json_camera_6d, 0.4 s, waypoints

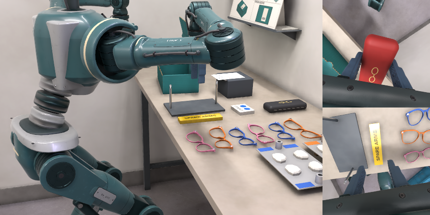R 120 -99 1171, 1 94 35, 31 33 -89, 48. L -166 -243 1543, 2 93 36, -80 -21 57, 56. Base. Camera 484, -1 -93 -36
{"right": {"position": [0.120, -0.099, 1.171], "rotation": [0.952, -0.117, 0.284, 0.307, 0.330, -0.893], "gripper": 0.048}, "left": {"position": [-0.166, -0.243, 1.543], "rotation": [-0.603, 0.300, -0.739, -0.798, -0.207, 0.567], "gripper": 0.056}, "base": [0.000, 0.000, 0.000]}

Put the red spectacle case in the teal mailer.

{"right": {"position": [0.120, -0.099, 1.171], "rotation": [0.952, -0.117, 0.284, 0.307, 0.331, -0.892], "gripper": 0.048}, "left": {"position": [-0.166, -0.243, 1.543], "rotation": [-0.603, 0.301, -0.739, -0.798, -0.208, 0.566], "gripper": 0.048}, "base": [0.000, 0.006, 0.011]}
